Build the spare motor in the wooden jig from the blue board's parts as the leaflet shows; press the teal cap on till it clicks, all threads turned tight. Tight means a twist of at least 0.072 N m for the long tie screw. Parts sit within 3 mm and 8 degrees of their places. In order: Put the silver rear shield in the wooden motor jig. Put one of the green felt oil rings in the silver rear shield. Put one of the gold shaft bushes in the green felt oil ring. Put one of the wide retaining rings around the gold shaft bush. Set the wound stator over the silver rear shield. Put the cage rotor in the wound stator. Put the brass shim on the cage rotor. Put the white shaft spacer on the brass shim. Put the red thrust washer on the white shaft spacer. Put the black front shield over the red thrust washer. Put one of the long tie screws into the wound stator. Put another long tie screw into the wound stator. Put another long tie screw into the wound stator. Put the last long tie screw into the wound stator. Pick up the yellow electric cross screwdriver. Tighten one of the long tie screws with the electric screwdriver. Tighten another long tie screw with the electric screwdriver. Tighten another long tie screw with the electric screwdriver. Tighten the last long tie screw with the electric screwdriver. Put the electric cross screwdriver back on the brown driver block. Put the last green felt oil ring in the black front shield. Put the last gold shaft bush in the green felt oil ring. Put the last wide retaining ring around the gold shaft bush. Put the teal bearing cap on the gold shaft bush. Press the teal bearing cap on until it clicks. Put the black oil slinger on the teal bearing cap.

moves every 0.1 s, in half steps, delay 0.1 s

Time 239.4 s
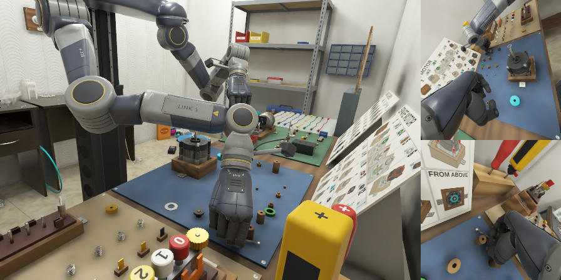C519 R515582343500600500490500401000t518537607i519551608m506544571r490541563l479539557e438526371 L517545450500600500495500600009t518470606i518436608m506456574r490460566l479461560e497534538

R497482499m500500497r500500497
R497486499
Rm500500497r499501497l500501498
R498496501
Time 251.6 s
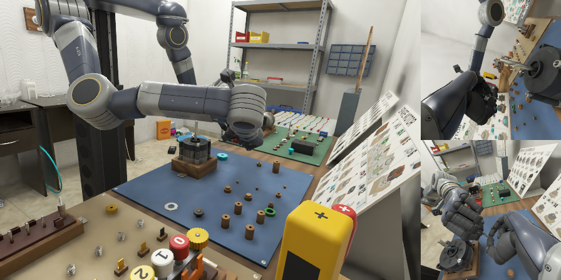C519 R514551408456567560581500559000t518537607i519551608m506544565r490541558l479541553e440524372 L512547410537567436547546575000t517463606i519447608m507456569r490458561l479460555e479548528

Rt500499500i500499500l500500501
Rt500498500i500501500l500500501
Rt500497500i499503500
Rt500496500i499504500l501500500
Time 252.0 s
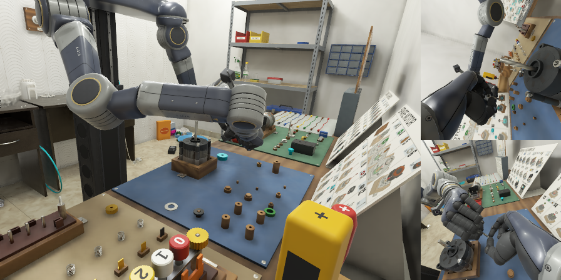C519 R514551408456567560581500559000t518536607i519552608m506544565r490541558l478541553e440524372 L512547410537567436547546575000t517463606i519447608m507456569r490458561l479460555e479548528

Rt500491501i499512500m500500502r500500502l500500502
Rt500494501r500498503l500500503
Rt500498499m500498504r500499506
Ri499502500m500500506
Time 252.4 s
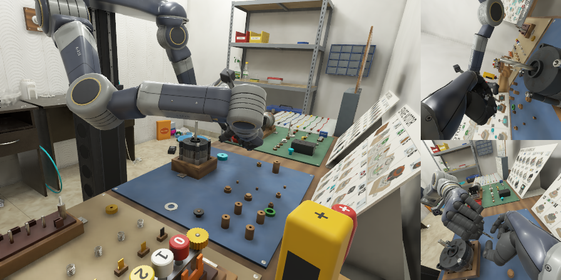C519 R514551408456567560581500559010t518528607i518563608m506544567r490540561l478541555e440524372 L512547410537567436547546575000t517463606i519448608m507456569r490458561l479460555e479548528

Rm500500506l500500502
Rr500500502
Rr500500502
hold
Rl501499501
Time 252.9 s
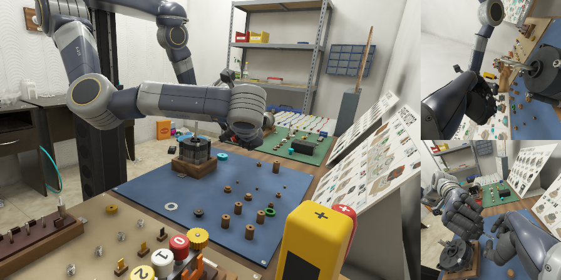C519 R514551408456567560581500559009t518530606i517564608m506543574r490540566l478541558e440524372 L512547410537567436547546575000t517463606i519448608m507456569r490458561l479460555e479548528

R501494497
R506488491
R508482487l500499501
R510480486
R509480484
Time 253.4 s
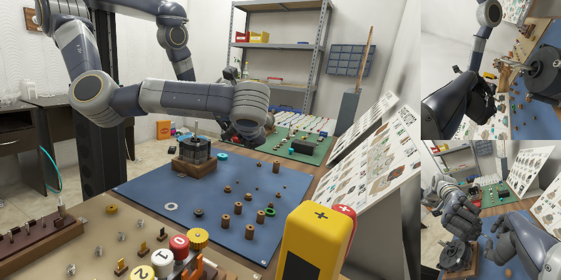C519 R515549406456567560581500559009t518530606i517564608m506543574r490540566l478540559e442522371 L512547410537567436547546575000t517463606i519448608m507456569r490458561l479460555e479548528

R509480484
R508484490l501500500
hold
hold
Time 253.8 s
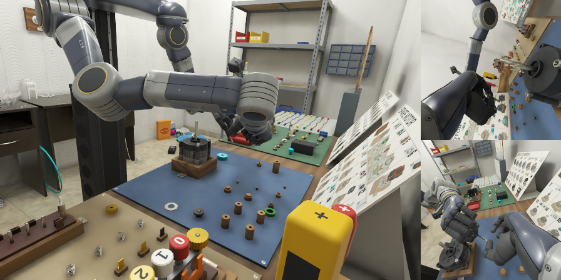C519 R517546403456567560581500559009t518530606i517564608m506543574r490540566l478539559e445518371 L512547410537567436547546575000t517463606i519448608m507456569r490458561l479460555e479548528

hold
hold
R497500499
hold
R497500499
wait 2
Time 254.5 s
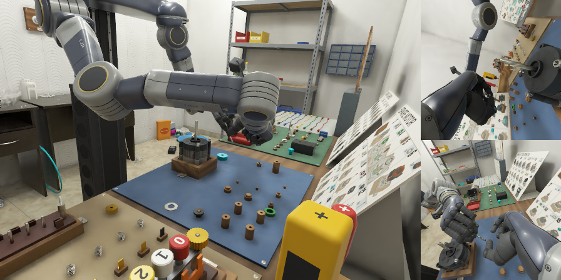C519 R517546402456567560581500559009t518530606i517564608m506543574r490540566l479539559e445518371 L512547410537567436547546575000t517463606i519448608m507456569r490458561l479460555e479548528

L492490503504500502500
R496498501 L486480505509498506500
R491494494495500496500 L475472505512498511500
R484490487489502495500 L461468507517496515500
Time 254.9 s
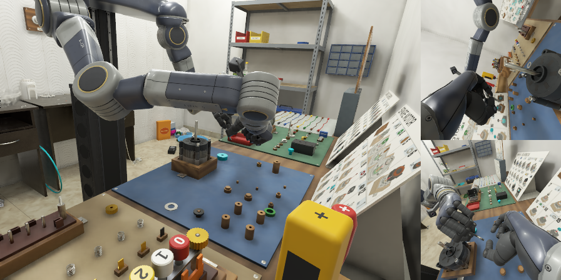C519 R517546402456567560581500559009t518530606i517564608m506543574r490540566l479539559e445518371 L510544411535571439545544578000t517463606i519448608m507456569r490458561l479460555e480547528

R471486479485504493500 L449468511524496520500
R459486470483506490500 L441470514526494523500
R451486461478508486500e440514469 L435476516526494523500
R443488457473508485500e432514469 L433482515527494525500
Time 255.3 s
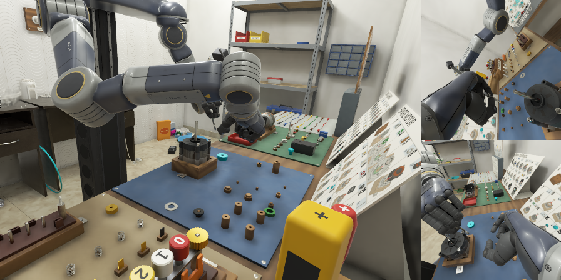C519 R511543396463577553583501556009t518530606i517564608m506543574r490540566l479539559e437521367 L499538414525585454536536586000t517463606i519448608m507456569r490458561l479460555e488545523

R440490456473508485500e430516476 L433494515529494524500
R439492457473508485500 L435508516529494524500
R435490460471506483500 L444524514527494525500
R432492462471506483500 L454538510526494523500
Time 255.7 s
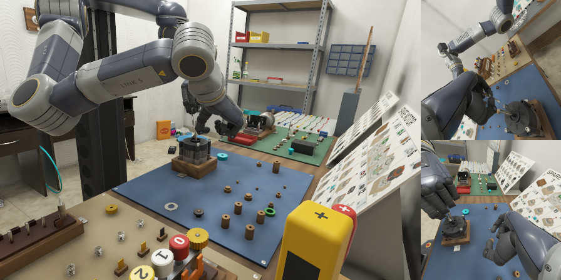C519 R499542386477590537587502550009t518530606i517564608m506543574r490540566l479539559e421525361 L484539417510596474527523594000t517463606i519448608m507456569r490458561l479460555e496542516

R430494469471508483500 L470544506522496521500
R428496477471508486500 L485542503519496516500
R432500496472508488500 L494532502512498511500
R438504516474506487500 L498520501506498505500
